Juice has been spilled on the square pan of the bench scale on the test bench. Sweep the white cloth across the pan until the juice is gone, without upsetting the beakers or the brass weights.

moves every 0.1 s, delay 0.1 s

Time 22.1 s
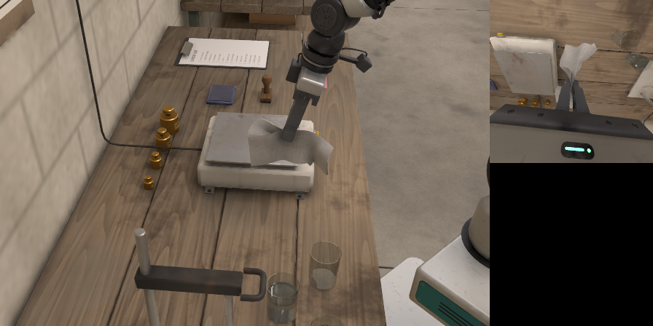C537 R521662486474597505482500402008e601545442

hold
hold
hold
hold
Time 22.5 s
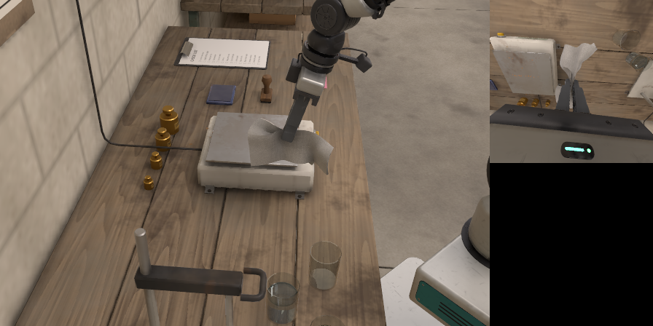C537 R521662486474597505482500402008e601545442

hold
hold
hold
hold
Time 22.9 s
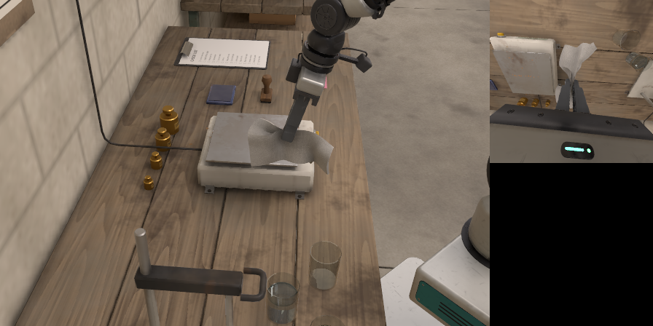C537 R521662486474597505482500402008e601545442

hold
hold
hold
hold
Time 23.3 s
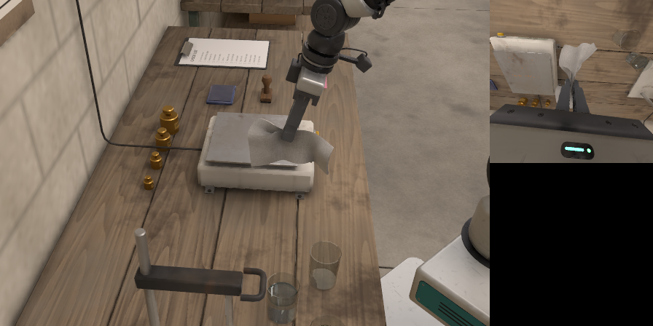C537 R521662486474597505482500402008e601545442

hold
hold
hold
hold
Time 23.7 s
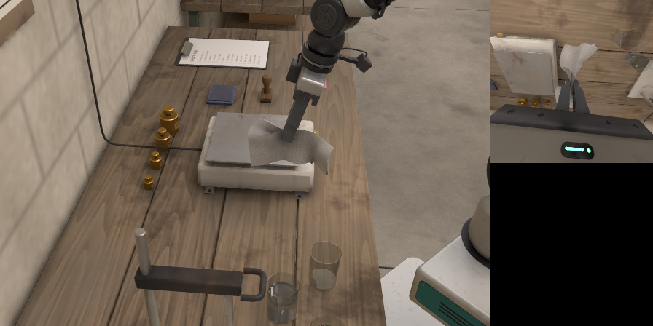C537 R521662486474597505482500402008e601545442

hold
hold
hold
hold
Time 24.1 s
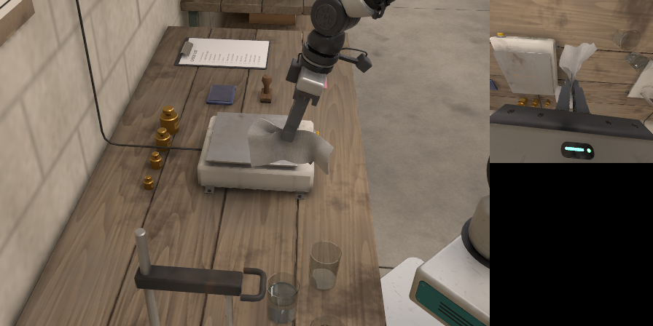C537 R521662486474597505482500402008e601545442

hold
hold
hold
hold
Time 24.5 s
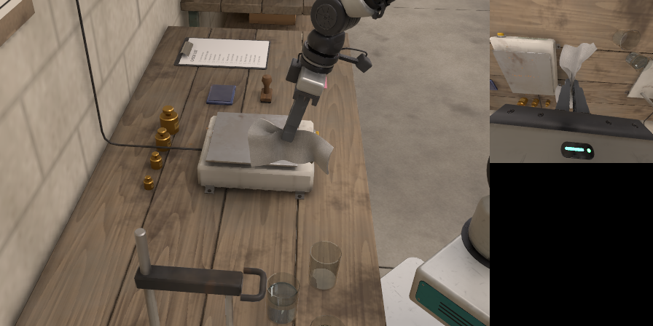C537 R521662486474597505482500402008e601545442

hold
R499500503
R496502520500502500500
R492504539500505500500e494511532
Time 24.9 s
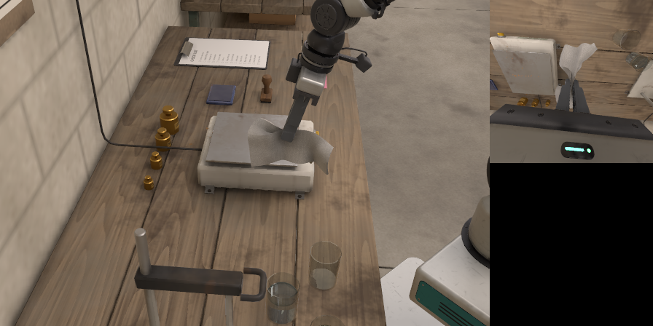C537 R521662487474597505481500402008e601545443

R489506556500507500500
R488506563500508501500
R488506566500509501500
R487506567500509501500
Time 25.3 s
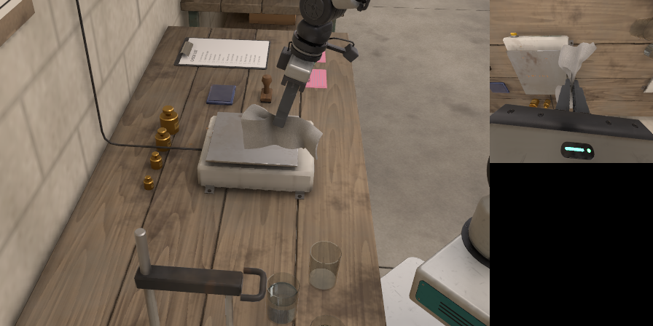C537 R517664507475596507473500404008e597552458

R487506567501509501500
R487506566501509501500
R488507566501510501500
R488509566501510501500
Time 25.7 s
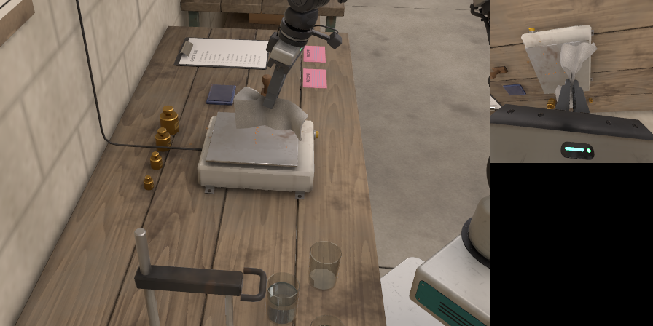C537 R512666530475596510463500407007e591561471

R488514563501510501500
R488520559501510501500
R490531551501510501500
R491541543501510501500
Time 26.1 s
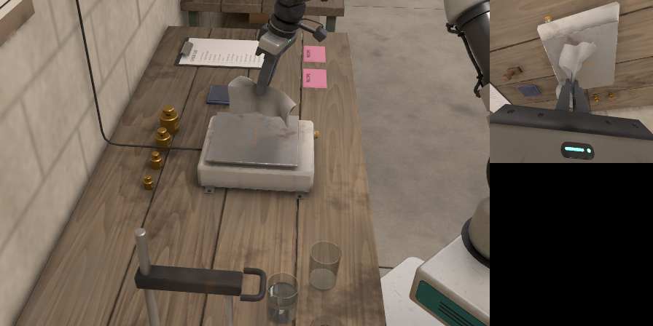C537 R509671549475596512454499411007e586571480

R494550531501509501500
R496553522502509501500
R497551512
R498543504501504501500
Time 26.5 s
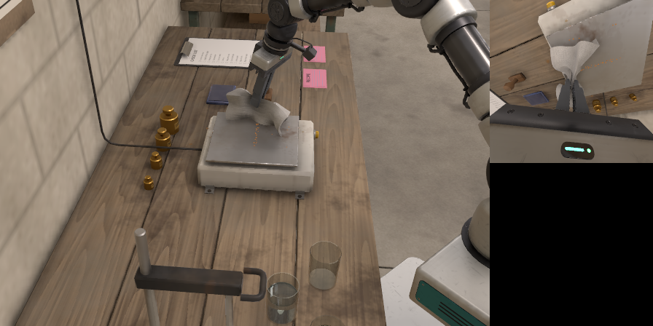C537 R507688559476596515445500417007e579585488

R498528487
R497514470500502500500
R496507455
R495507449
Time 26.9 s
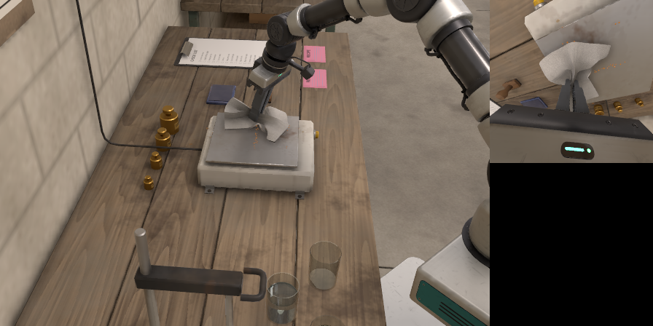C537 R505695553475595518442500418007e577585486

R496507448
R496507448
R496507448
R496507448
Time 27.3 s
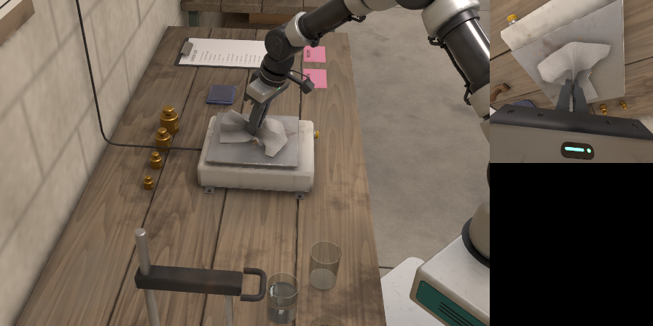C537 R504695539475595518442501418007e576578480

R496507448
R498507451
R507507468
R519507489
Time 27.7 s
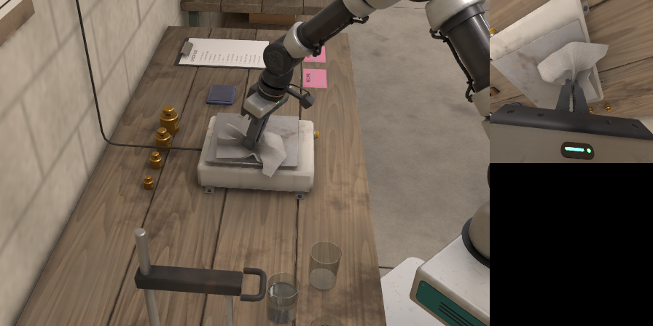C537 R503695523475595518442501418007e574571472

R528507506
R532507515
R525507527
R518507538e515515524
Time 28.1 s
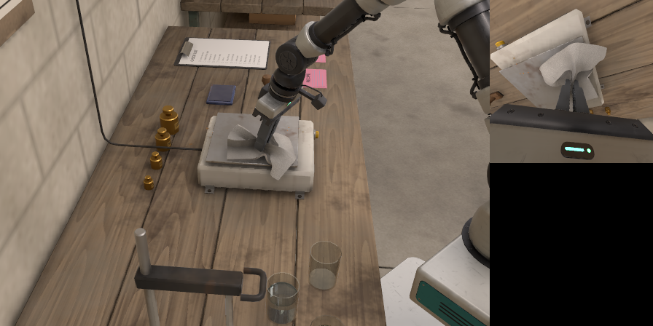C537 R510695525475595517442500418007e578568472

R512507548
R509507551
R509507552
R510507551
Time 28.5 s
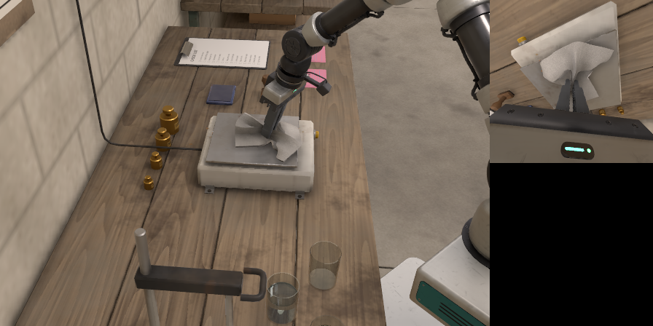C537 R514695542476596517442500418007e583575482

R517507542
R525507532
R532507523
R533507517
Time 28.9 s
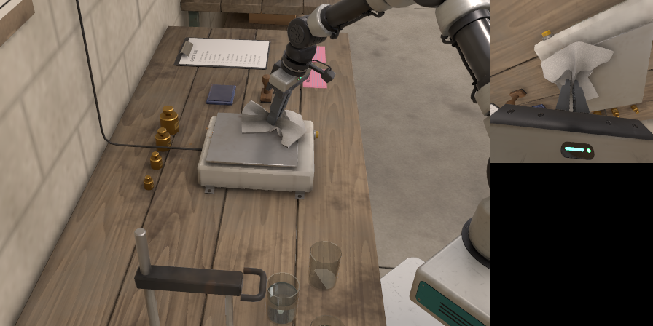C537 R520695555475595517442500418007e587580488

R524507499
R511507478
R501507461
R497507453
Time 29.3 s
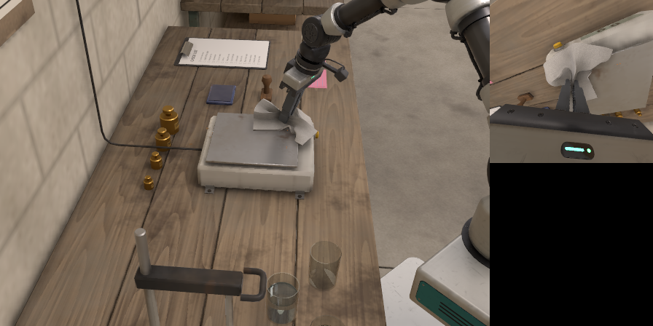C537 R525695552475595518442500418007e591576486

R496507452
R496507454
R497507466
R499507480
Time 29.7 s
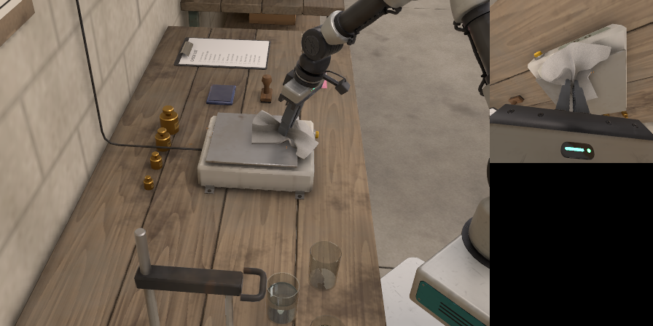C537 R524695539475595518442501418007e589571480

hold
hold
hold
R499507481
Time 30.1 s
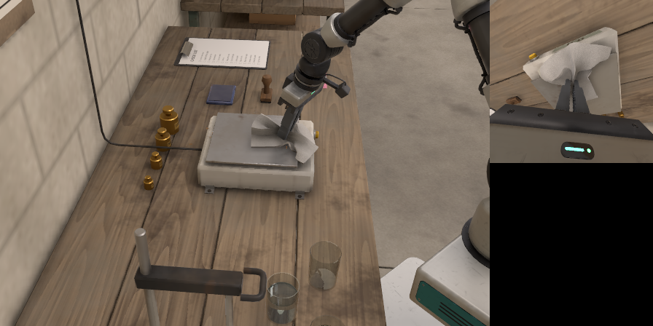C537 R524695536476595518442501418007e588569478

R497507467
R496507454
R496504454499499499500
R497488462499496499500
